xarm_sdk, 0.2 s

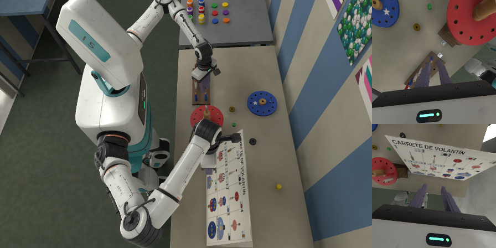R 379 -249 315, 0 0 -100, -8 -100 0, 48. L 396 227 140, 0 -1 -100, -70 -72 1, 25. Base. Camera 358 -588 1226, -5 49 -87, 100 -4 -8
right.set_servo_cartesian([379.0, -249.3, 314.6, 179.9, -0.2, -4.5])
right.set_gripper_position(320)
left.set_servo_cartesian([395.8, 227.4, 139.9, 179.6, -0.1, -44.3])
left.set_gripper_position(165)
base.move(0.0, 0.0, 0.0)

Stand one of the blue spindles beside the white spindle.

right.set_servo_cartesian([379.1, -249.3, 314.8, 179.9, -0.2, -4.5])
left.set_servo_cartesian([398.7, 238.7, 111.9, 180.1, 0.0, -44.8])
